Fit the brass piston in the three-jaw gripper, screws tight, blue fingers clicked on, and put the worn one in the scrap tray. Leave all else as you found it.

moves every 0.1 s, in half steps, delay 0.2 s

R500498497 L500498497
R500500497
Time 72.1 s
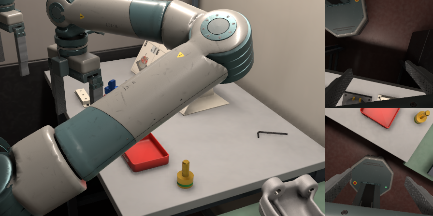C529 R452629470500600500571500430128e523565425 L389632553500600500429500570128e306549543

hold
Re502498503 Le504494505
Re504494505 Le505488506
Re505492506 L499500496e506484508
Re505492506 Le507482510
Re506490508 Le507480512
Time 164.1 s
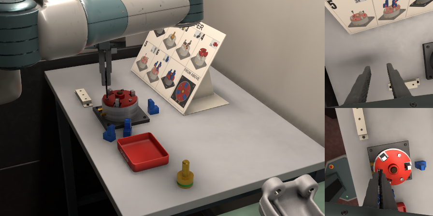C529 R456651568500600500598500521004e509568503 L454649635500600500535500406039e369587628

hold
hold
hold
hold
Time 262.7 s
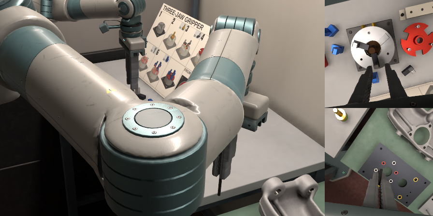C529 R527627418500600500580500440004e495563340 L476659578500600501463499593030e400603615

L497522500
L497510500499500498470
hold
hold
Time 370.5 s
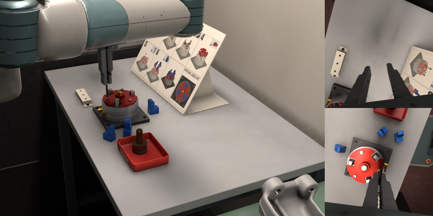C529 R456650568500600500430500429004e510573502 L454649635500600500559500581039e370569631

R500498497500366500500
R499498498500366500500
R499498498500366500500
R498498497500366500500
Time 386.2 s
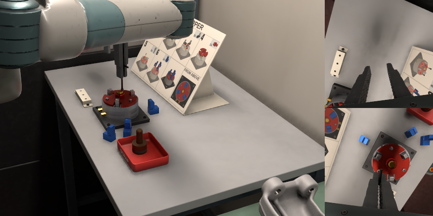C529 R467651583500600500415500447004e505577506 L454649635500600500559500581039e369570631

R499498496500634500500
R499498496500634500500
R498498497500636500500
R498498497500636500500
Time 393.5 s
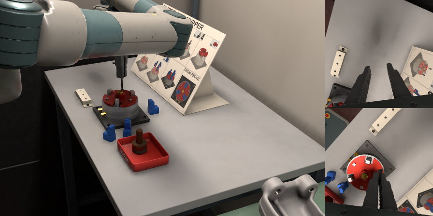C529 R467651583500600500564500577004e502588506 L454649635500600500559500581039e369570631

hold
hold
R499492496500490500500
R499488496500474500500
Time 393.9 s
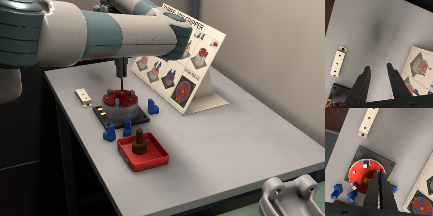C529 R467651583500600500574500568004e502589505 L454649635500600500559500581039e369570631

R499486496500434500500
R499490496500396500500
R499496498500372500500
R499498498501364502500
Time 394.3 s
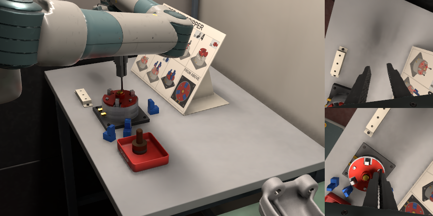C529 R467650583500600500546500589004e503586506 L454649635500600500559500581039e369570631

R499498498501360502500
R500496497501360502500
R500496497503362500500
R499498496503364500500
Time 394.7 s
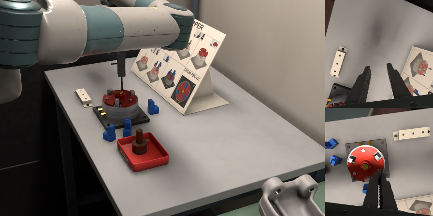C529 R467650583500600500464500593004e504582506 L454649635500600500559500581039e369570631

R500498497501364502500
R499498496500366500500
R500496497500366500500
R500496497500366500500
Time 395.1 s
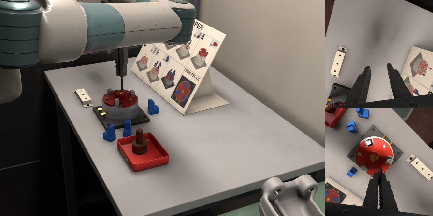C529 R467650583500600500406500535004e505579506 L454649635500600500559500581039e369570631

R500496497501366502500
R499498496501366502500
R500498497501366502500
R500498497500366500500
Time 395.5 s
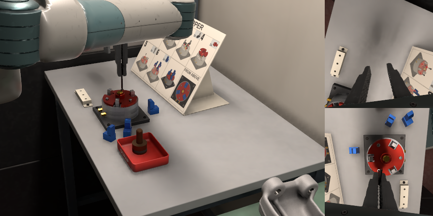C529 R467650583499600500411499455004e505576506 L454649635500600500559500581039e369570631

R499498498500366500500
R498498497502364499500
R498498497500364500500
R499498496500366500500
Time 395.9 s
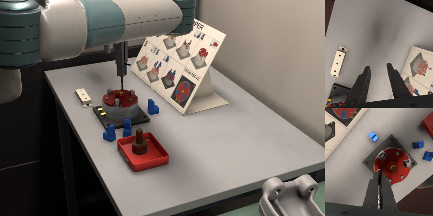C529 R467650583500600500473500404004e505574507 L454649635500600500559500581039e369570631

R500496497500366500500
R500496497500366500500
R500498497500366500500
R499498498500366500500
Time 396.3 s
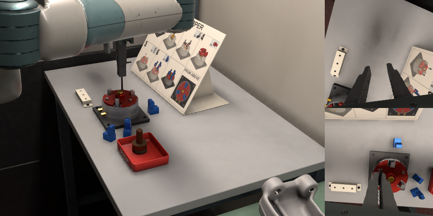C529 R467650583500600500544500410004e505573507 L454649635500600500559500581039e369570631

R498500497500376500500
R498504497500416500500
R499508496500470500500
R500508497500540500500
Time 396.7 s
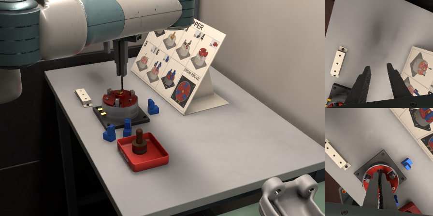C529 R467650583500600499596499473004e504571508 L454649635500600500559500581039e369570631

R500504497500592500500
R500500497500624500500
R499500496502634499500e497522500
R499500496502636499500
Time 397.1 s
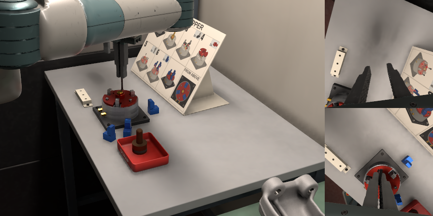C529 R467651583500600499577499436004e504572508 L454649635500600500559500581039e369570631

R499500496500636500500
R500500497500636500500
R499500496500638500500
R499500496500638500500
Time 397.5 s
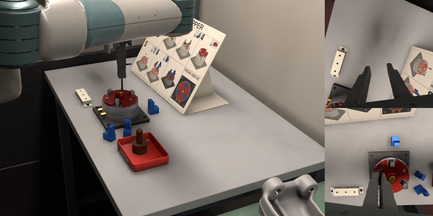C529 R467651583500600499504499400004e504575507 L454649635500600500559500581039e369570631

R499500496500638500500
R499500496500636500500
R499500496500636500500
R499500496500636500500
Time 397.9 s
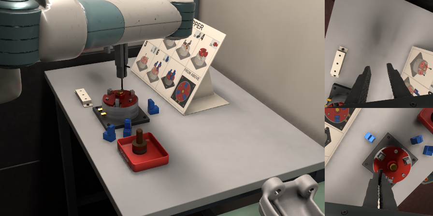C529 R467651583500600500435500424004e504577507 L454649635500600500559500581039e369570631

R499500496500638500500
R499498496500638500500
R498498497500638500500
R498498497500636500500
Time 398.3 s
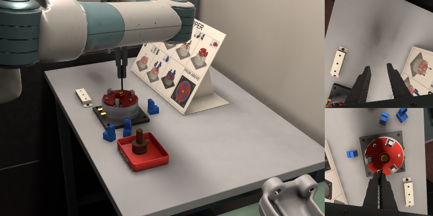C529 R467652583500600500400500509004e504580506 L454649635500600500559500581039e369570631

R498498497500636500500
R498498497500636500500
R498498497500638500500
R498500497500638500500
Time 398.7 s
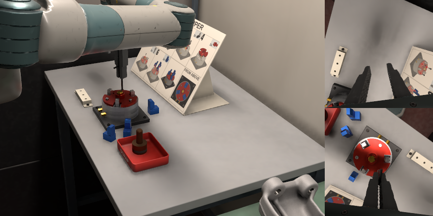C529 R467652583500600500440500580004e504582506 L454649635500600500559500581039e369570631

R499498498500636500500e488528501
R499498498500636500500
R500498497500636500500
R500500497500632500500
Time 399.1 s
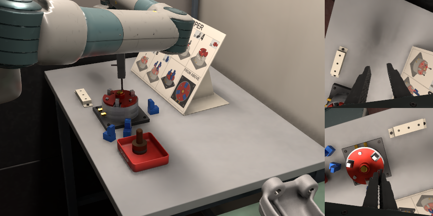C529 R467652583501600500510500600004e503585506 L454649635500600500559500581039e369570631

R500500497500594500500
R499500496500550500500
hold
hold
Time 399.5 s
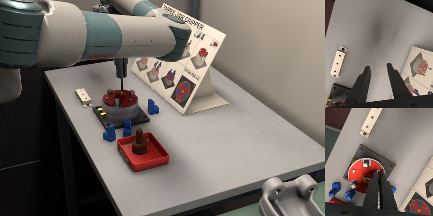C529 R467652583501600500573500568004e501590506 L454649635500600500559500581039e369570631

hold
R499492496500490500500
R499488496500472500500
R499486496500434500500
R499490496500396500500
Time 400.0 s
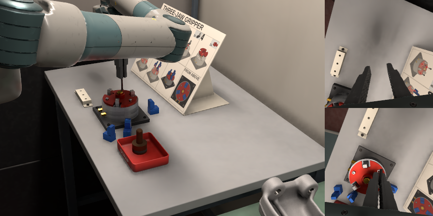C529 R467652583501600500574500568004e501590505 L454649635500600500559500581039e369570631

R498494497501370502500
R500498497501362502500
R500498497501360502500
R500498497500360500500
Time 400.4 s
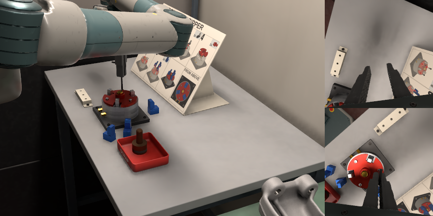C529 R467650583500600500517500598004e503585506 L454649635500600500559500581039e369570631

R499496498501362502500
R500496497501364502500
R499498496501364502500
R500498497502364499500
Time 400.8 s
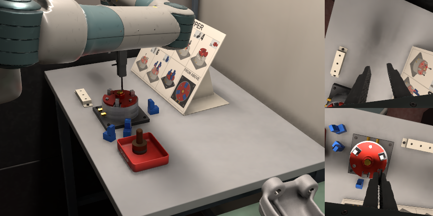C529 R467650583500600500445500584004e504582506 L454649635500600500559500581039e369570631

R499498496502366499500
R500498497501366502500
R500498497501366502500
R500496497500366500500
